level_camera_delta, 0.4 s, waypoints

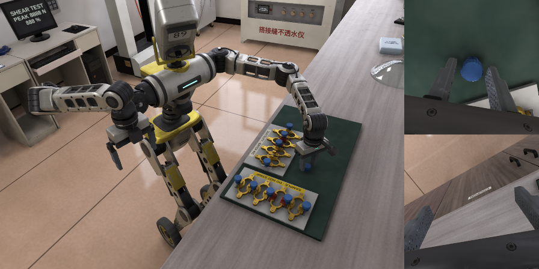R -244 584 642, 0 100 0, 75 0 67, 110. L 342 839 805, 0 100 0, -93 0 -38, 40. Base. Camera 881, -5 63 78, 100 8 0

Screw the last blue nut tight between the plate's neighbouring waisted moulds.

R500500500 L500501500500500500460 B500500500
